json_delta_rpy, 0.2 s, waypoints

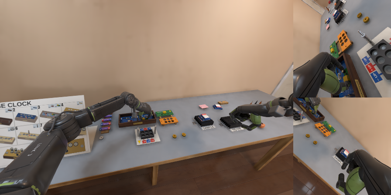R 537 -320 975, -1 -1 -100, 84 54 -1, 4, tips 17 33 106, 18 61 108, 7 44 74, -10 40 66, -22 39 59. L 644 146 841, 21 11 -97, -48 88 0, 19, tips 15 -23 125, 15 -70 125, 7 -45 63, -10 -43 56, -22 -42 51. Base. Camera 111 18 1335, 84 18 -52, 21 -98 0

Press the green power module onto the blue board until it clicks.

{"right": {"position": {"x": 0.0, "y": 0.2, "z": 0.1}, "thumb": {"thumb_x": 0.0, "thumb_y": -0.1, "thumb_z": -0.5}, "index": {"index_x": 0.0, "index_y": -0.2, "index_z": 0.0}, "middle": {"middle_x": 0.0, "middle_y": 0.2, "middle_z": -0.6}, "ring": {"ring_x": 0.0, "ring_y": -0.8, "ring_z": -0.6}, "little": {"little_x": 0.2, "little_y": 0.1, "little_z": 0.0}}, "left": {"position": {"x": 0.0, "y": -0.2, "z": -0.3}, "grip": 0.05, "thumb": {"thumb_x": 0.7, "thumb_y": -18.0, "thumb_z": -4.2}, "index": {"index_x": 2.3, "index_y": 17.6, "index_z": -4.8}, "middle": {"middle_x": 0.0, "middle_y": 0.0, "middle_z": -0.1}, "ring": {"ring_x": -0.3, "ring_y": 0.5, "ring_z": -0.2}, "little": {"little_x": 0.4, "little_y": -0.1, "little_z": 0.0}}}
